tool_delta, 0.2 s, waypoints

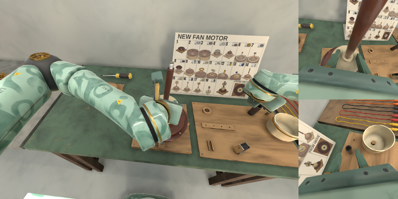R 457 392 312, 61 74 28, 41 1 -91, 42. L 58 329 267, 29 59 75, 93 0 -36, 50. Base. Head 6 50. Camera 496, 0 77 64, 100 0 0

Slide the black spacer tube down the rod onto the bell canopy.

R496501517 L502499478500500500500 B500500500 E500500
